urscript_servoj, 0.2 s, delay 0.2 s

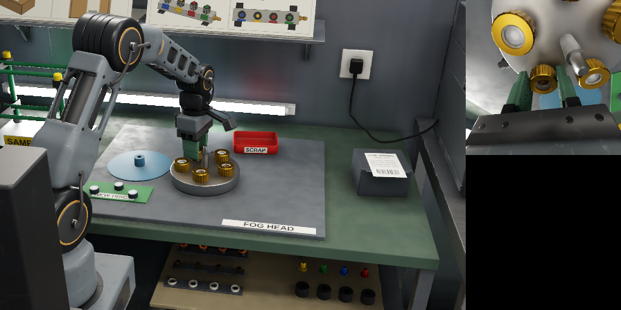R joints 19 33 91 0 56 -95, 532 -159 67, 0 0 -100, -97 24 0, 37. Torso joints 454. Base. Camera -670 -404 698, 88 11 -47, 14 -99 3
servoj([0.3243, 0.5677, 1.5955, -0.0006, 0.9803, -1.6498])
rq_move(154)
set_torso([0.454])
set_base([0.000, 0.000, 0.0000])

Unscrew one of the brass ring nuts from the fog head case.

servoj([0.3238, 0.5659, 1.5984, -0.0020, 0.9758, -2.5957])
rq_move(184)
set_base([0.000, 0.000, -0.0001])
